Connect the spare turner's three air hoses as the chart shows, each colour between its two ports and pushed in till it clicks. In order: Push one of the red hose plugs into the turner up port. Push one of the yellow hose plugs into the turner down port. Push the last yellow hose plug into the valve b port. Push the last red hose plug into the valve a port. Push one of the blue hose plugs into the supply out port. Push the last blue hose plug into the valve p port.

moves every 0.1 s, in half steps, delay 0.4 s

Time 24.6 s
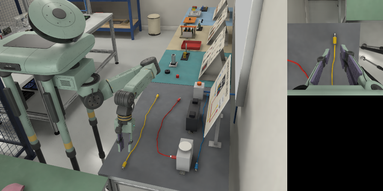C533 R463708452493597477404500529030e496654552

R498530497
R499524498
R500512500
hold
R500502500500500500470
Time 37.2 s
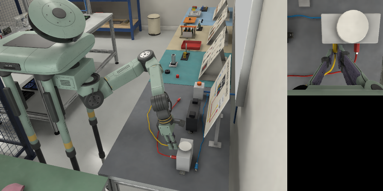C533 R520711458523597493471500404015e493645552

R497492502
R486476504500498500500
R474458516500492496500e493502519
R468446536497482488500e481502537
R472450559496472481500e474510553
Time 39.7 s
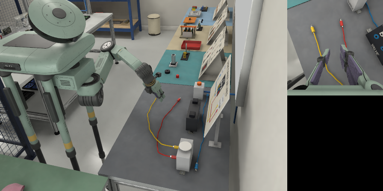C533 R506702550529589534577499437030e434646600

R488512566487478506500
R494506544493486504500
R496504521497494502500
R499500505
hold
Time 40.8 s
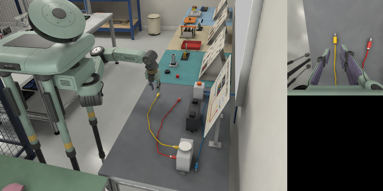C533 R501706579508597522594500465030e415656604

hold
R502514508
R506528517
R510544524
R510554524
R506552517
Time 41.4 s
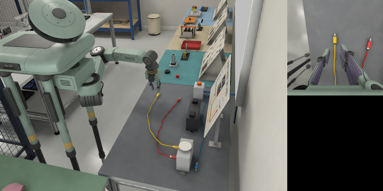C533 R502706579509597523594500465030e415656604

R503540510
R500530504
R500522500
R500512500
R500504500
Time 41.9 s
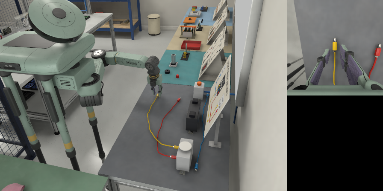C533 R504718584508597522594500465030e415661605

R500504500500500500470
hold
hold
hold
hold
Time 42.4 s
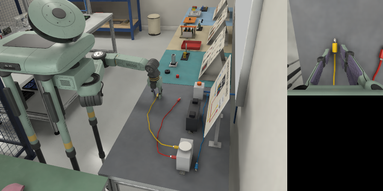C533 R504722584509597522594500465030e415664605

hold
hold
hold
hold
hold
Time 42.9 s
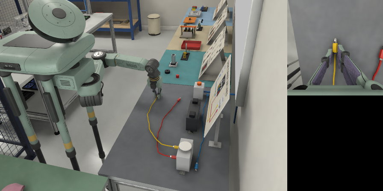C533 R504722584509597522594499465013e415664605

R496490493503502501500
R492476484504506500500
R493462476510516497500
R498460473515526493500
R506460471518532491500e496482498
R511460468517534490500
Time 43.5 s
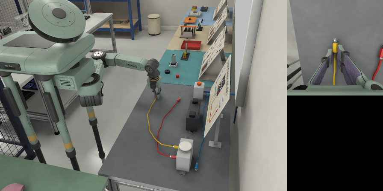C533 R503721583509597523593500464013e415663605

R517464466514534489500
R522468466513534490500
R527470463512536488500
R529474464510536489500
R531476463506536491500
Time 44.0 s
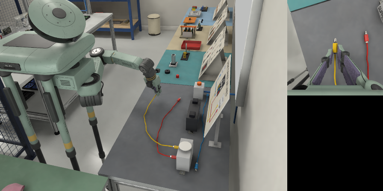C533 R504710576524592532581500441013e414658605

R532478464505536492500
R533482461501538495500
R532484460499540498500
R531488458499540503500
R531494455499538505500
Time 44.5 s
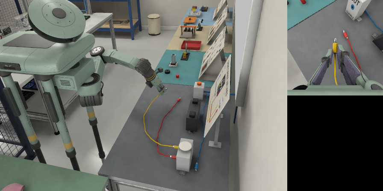C533 R512703566542586530557500418013e415656604

R530500454498538508500
R529506455497538511500
R527512456497536514500
R526516454496536516500
R526520458500534519500
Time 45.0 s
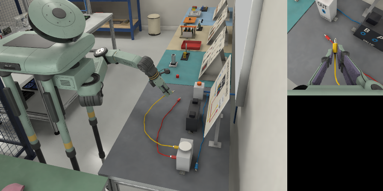C533 R520700554548587513525501403013e421658604

R527526463501534518500
R527530472502532520500
R527534479502530520500
R522530487503522512500
R516524492502514508500
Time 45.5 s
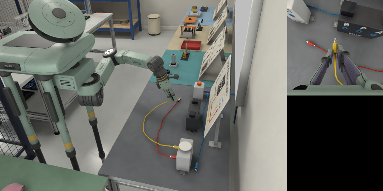C533 R527704543536593497492500400013e435659603

R508512498
R503504498
hold
hold
R512500497500502500500
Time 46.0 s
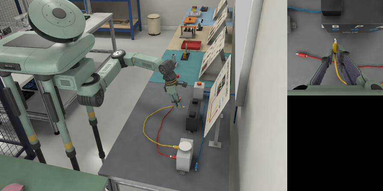C533 R533711539523597493471500404013e448661599

R524500493500504500500
R525500492
R517500494
R514500496
R514500496
R516500495
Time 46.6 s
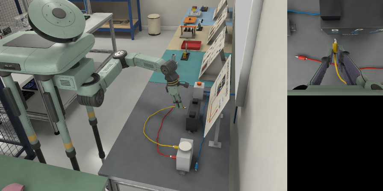C533 R536711538523597492470500405013e451662598

R516500495
R517502494500500496500
R517502494
R517502494499500494500
R520502495
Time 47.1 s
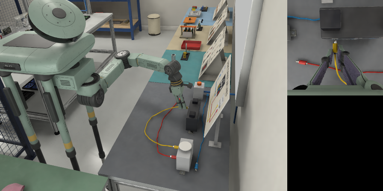C533 R540711537523597493470500405013e455661596

R520502495
R517502494
hold
hold
R506502499498500497500
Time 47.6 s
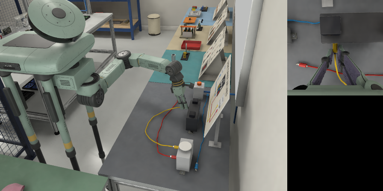C533 R542712536524597493470500405013e457661595

R498500501500500500500
R497500502
hold
hold
R497500499500500500517
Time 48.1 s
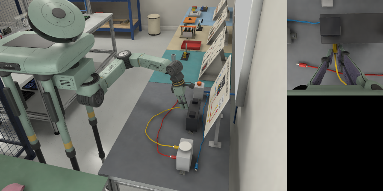C533 R542711536523597493470500405013e457661595

hold
hold
hold
hold
hold
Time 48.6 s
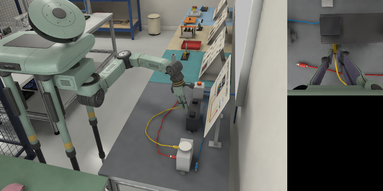C533 R542712536523597493470500405015e457661595

R497492502
R489478504
R483470506497492495500
R483472506496482486500
R485476507496474481500
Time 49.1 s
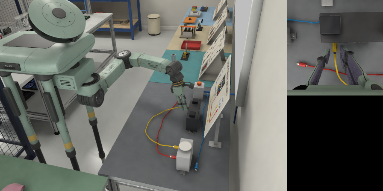C533 R542711536523597493470500405030e457661595

R487478510497472479500
R487478513497472479500
R485478514498470478500
R484480517499468479500
R485484518501468483500
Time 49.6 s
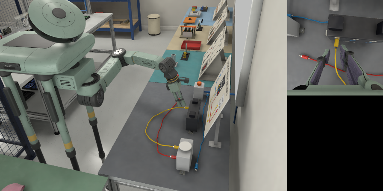C533 R538704537534594495484500401030e449659598

R485486521501466486500
R484488524502464487500
R485492525502464492500
R486496527502464496500
R489500528500464500500
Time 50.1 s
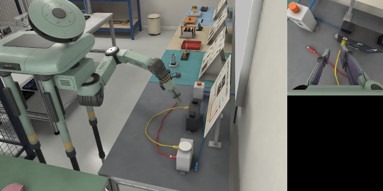C533 R534699542551586507513500401030e439656601

R490502530499464505500
R494506529498464508500
R499510529495464510500
R500514528491466512500
R503516528489466513500
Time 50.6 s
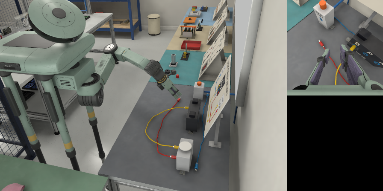C533 R530698549550583524545499411030e438651600

R505516523488470514500
R506518522485470514500
R508518521483470515500
R509518518482472513500
R508516514485476509500
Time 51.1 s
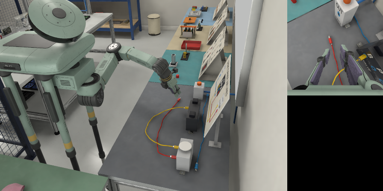C533 R530701557532590531571500429030e443649598

R507512512488482507500
R504508507493490504500
R502504503497496502500
R500500500
hold
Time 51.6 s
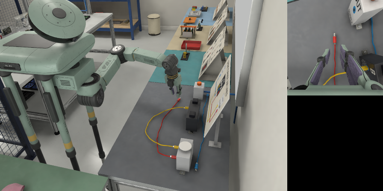C533 R532706561514596523586500449030e448652597

hold
R505512509
R510528517
R513544522
R513554522
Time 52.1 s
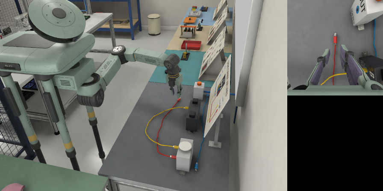C533 R533706562512597521588500452030e449653597

R508550516e503534505
R505540509
R502532503
R501522502
R500512500
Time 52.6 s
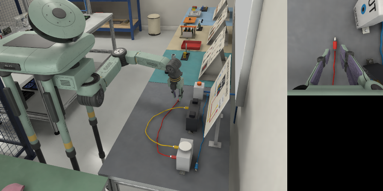C533 R535716567511597521588500452030e449658598

hold
hold
R500504500500500500470
hold
hold
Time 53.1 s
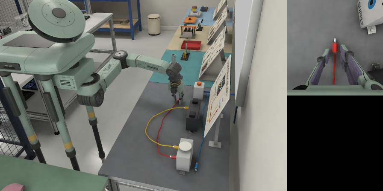C533 R536722567512597521588500452030e450662599

hold
hold
hold
R498502501
hold
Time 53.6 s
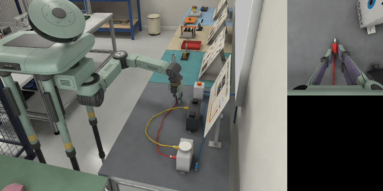C533 R536722567512597521588499452014e450663599

hold
R493488492503504501500
R489474486506508499500
R488460477510516494500
R487456471515524491500
R484456465516530488500
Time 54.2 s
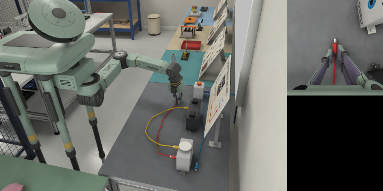C533 R536722567512597521588499452013e449663599

R483458461515532486500
R483460456515534486500
R482466455513536487500
R481470453510536489500
R481472453505536490500
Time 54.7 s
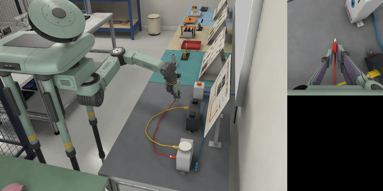C533 R532713561523593528578500438013e447656599

R482474450505538492500
R484478447502538496500
R485484444500538500500
R485490441499538503500
R487498440497538507500
